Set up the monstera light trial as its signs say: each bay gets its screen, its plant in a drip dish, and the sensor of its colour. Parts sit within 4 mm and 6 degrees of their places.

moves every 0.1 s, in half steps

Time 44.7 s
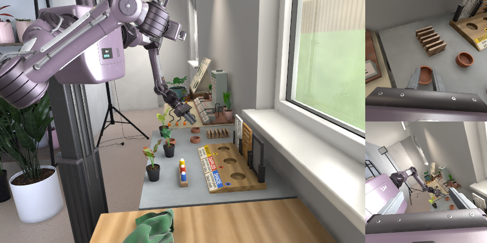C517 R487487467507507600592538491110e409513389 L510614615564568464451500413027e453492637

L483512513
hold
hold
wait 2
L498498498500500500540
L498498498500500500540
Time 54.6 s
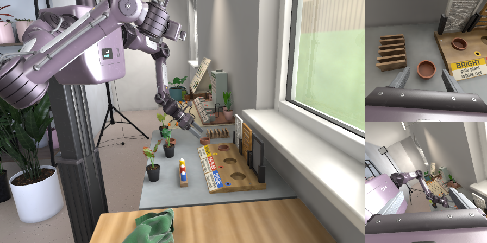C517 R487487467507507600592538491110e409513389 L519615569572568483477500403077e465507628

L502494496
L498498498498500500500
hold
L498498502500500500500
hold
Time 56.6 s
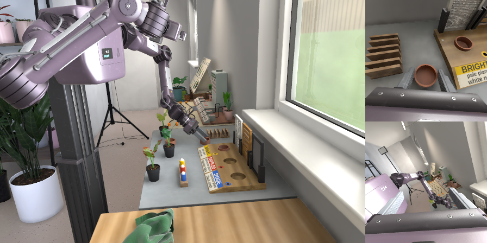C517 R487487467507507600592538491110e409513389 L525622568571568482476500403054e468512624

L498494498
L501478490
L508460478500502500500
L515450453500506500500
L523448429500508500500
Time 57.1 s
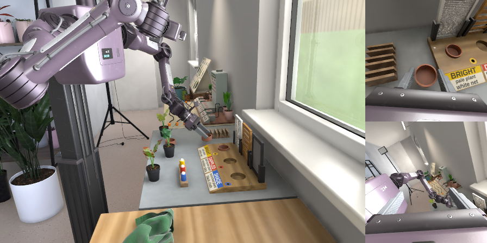C517 R487487467507507600592538491110e409513389 L527614560571568480473500404054e468509626

L528454414500514500500e529494482
L531464406500516500500
L531476402500518500500
L529488400500520500500
L529498402500520500500
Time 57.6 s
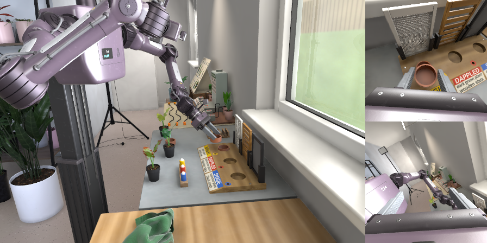C517 R487487466507507600592538491110e409513389 L536607534566568469458500409054e477511618

L529504402500520500500
L527510400500518500500
L525514401500518500500
L526516408498516500500
L524518417498514500500
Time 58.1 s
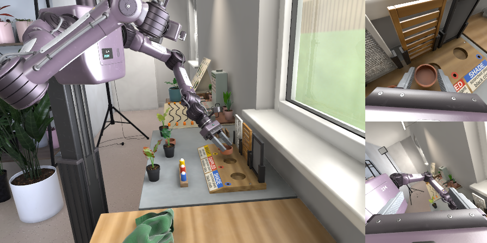C517 R487487466507507600592538491110e409513389 L544611507560568458443500418054e487519601

L514522443500510500500
L506522468500506500500
L501514490
L498502500
hold
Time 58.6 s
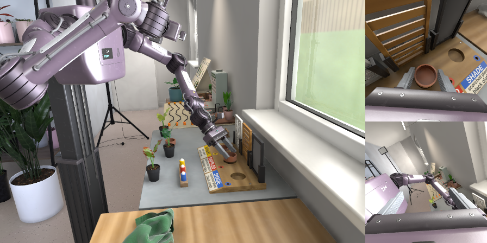C517 R487487466507507600592538491110e409513389 L546615500558568456440500420054e489523592

hold
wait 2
L500498502
L500500504
L500498504500500498500
hold
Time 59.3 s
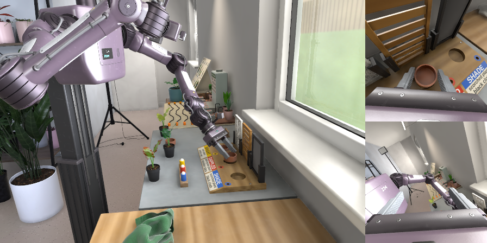C517 R487487466507507600592538491110e409513389 L546615500559568456440500420054e489523592

L498498502
hold
L498502502
L498504500
L496508500
L496510502
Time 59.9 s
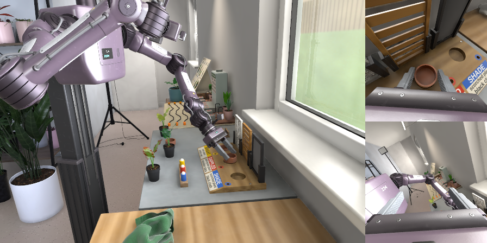C517 R487487466507507600592538491110e409513389 L546617500559568456440500420054e489523592

L498514502
L498518502
L498514502
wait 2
L498498502
hold
L498498502500500500524
hold
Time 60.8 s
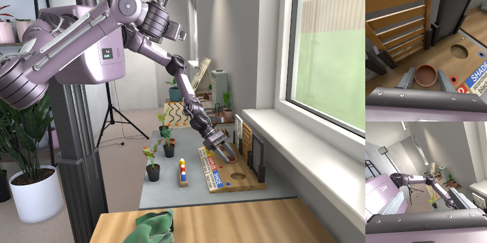C517 R487487466507507600592538491110e409513389 L546620500559568456440500420054e488525590

hold
hold
hold
hold
hold
hold
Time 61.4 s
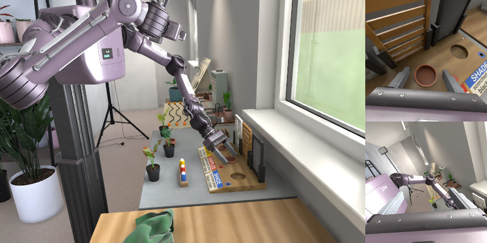C517 R487487466507507600592538491110e409513389 L546620500559568456440500420078e488525590

L491490507
L479474517e504480522
L466456530
L451444541
L442436550
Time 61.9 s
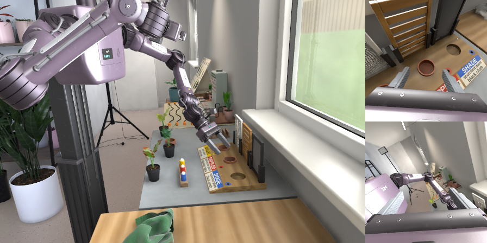C517 R487487466506507600592538491110e409513389 L538610507559568456440500420078e488519600

L440436556500498500500
L442440560
L442444562498498498500
L441448566
L441454570
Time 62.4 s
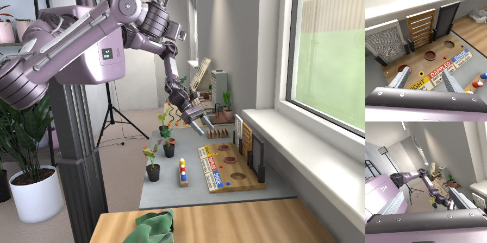C517 R487487466507507600592538491110e409513389 L523595523560567457441500419078e477507620

L441456574498498498500
L441460576
L442464578500498498500
L442470580500498498500
L442472582498498500500
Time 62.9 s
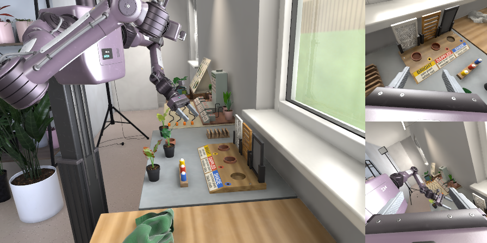C517 R487487467506507600592538491110e409513389 L506584546562566457443500418078e457493635

L442474582498498500500
L440478580500498498500
L440480580500498498500e425434509
L438482580498498498500e428432503
L436484580498498498500
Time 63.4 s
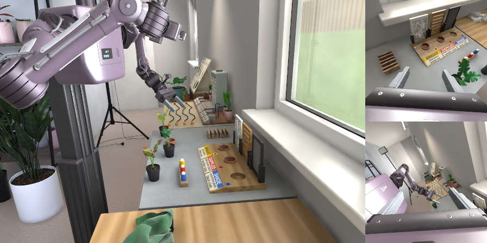C517 R487487467506507600592538491110e410513389 L490578569564565458445500417078e435473640

L434488578
L434492578500498500500
L432496577498496500500e497458488
L431500575e529472492
L431504575500498498500e548496497
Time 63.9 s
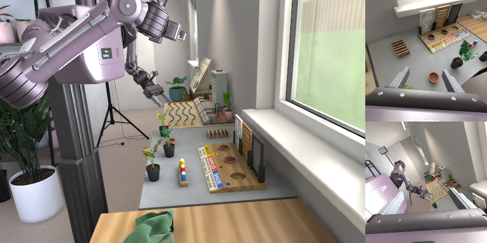C517 R487487466507507600592538491110e410513389 L471576590565564459447500415078e431459637

L431508573e554522502
L431520571500498498500e555552510
L433536570e549584513
L446556560498498498500
L463576546
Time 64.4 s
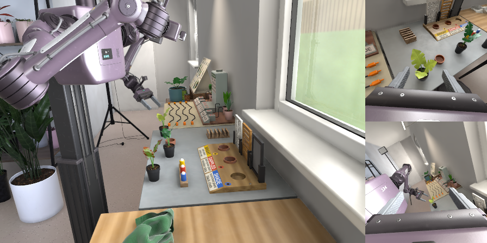C517 R487487467507507600592538491110e410513389 L454586608566563459447500415078e444476639

L484568525500498500500
L497542508
L502520500
L502514496
L500514496
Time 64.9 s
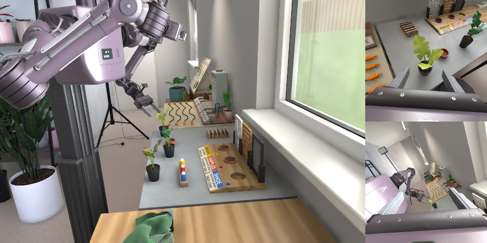C517 R487487467507507600592538491110e410513389 L454596610566563460448500415078e449492638

L498516498e498512498
L498514502e486508503
L496514502
L498514500500500498500
L500512498
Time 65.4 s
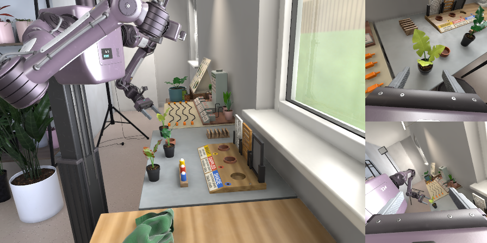C517 R487487467507507600592538491110e410513389 L454599610566563460448500415078e447495638

L500512500
L500512498
L500512498
L500514500
L504524496
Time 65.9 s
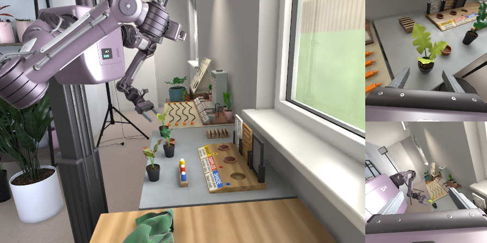C517 R487487467507507600592538491110e410513389 L455604610566563460448500415078e447498638

L508534495
L504524496
L500508498
L498500500
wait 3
L496498498
hold
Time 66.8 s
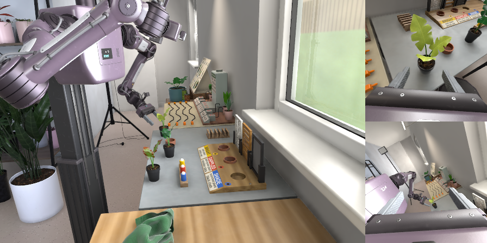C517 R487487467507507600592538491110e410513389 L456608609566563460448500415078e446502637

hold
hold
L513512491
L527524482
L536530476
L536532476
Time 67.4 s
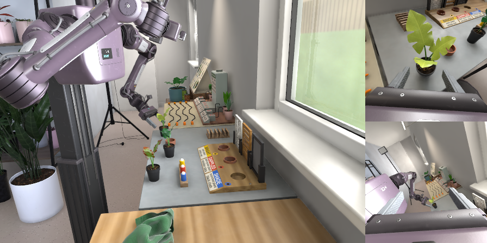C517 R487487467507507600592538491110e410513389 L461613606567563460448500415078e447504637

L529528482
L519518487
L509508493
hold
hold
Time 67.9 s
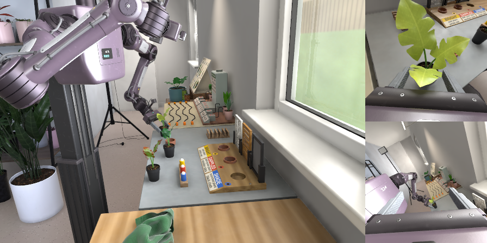C517 R487487467507507600592538491110e410513389 L466617603566563460448500415078e447506636

hold
L498498500500498500474
hold
L498500500500500500500
hold
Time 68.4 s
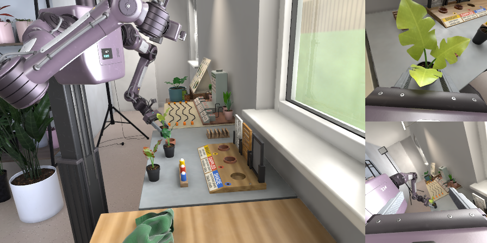C517 R487487467507507600592538491110e410513389 L466617603567563460449500414062e447506636

hold
L498498498
L500496498
L507482490
L519468479500502500500
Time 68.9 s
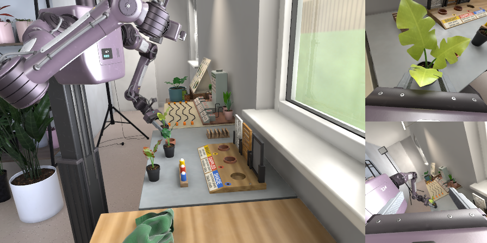C517 R487487467507507600592538491110e410513389 L468615602566563460448500414055e448505636

L541466461500504500500
L558468444500504500500
L569472435500506500500
L571476433500506500500
L571478433498506500500
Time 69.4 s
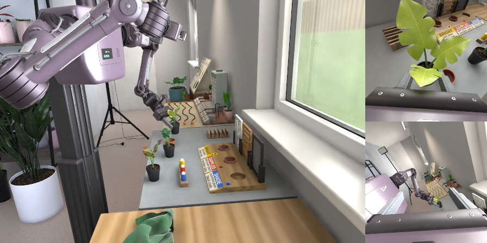C517 R487487467507507600592538491110e410513389 L486608586564563457445500417055e451494637

L571480435498506500500
L571484435500506500500
L571486433500506500500
L571488431500506500500
L573490433500506500500
